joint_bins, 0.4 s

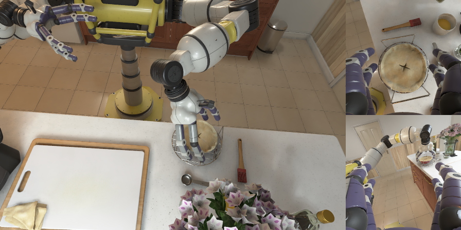R joints 44 59 -13 144 110 -42 99, 441 -117 265, 21 97 -7, 95 -22 -23, 202, tips 29 -117 235, 29 116 235, -29 116 235, -29 -116 235. L joints 122 31 -115 85 -94 99 22, 840 437 90, 22 51 -83, 92 -40 0, 187, tips 29 107 234, 29 -106 235, -29 -107 234, -29 107 234. Torso joints 460. Camera 1277 244 866, -57 7 -82, 0 100 8

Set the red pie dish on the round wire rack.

128 128 128 128 128 128 128 255 128 128 128 128 128 128 128 128 128 128 128 128 129 127 129 128 129 130 128 237 128 127 128 128 128 128 128 128 128 128 128 128 128
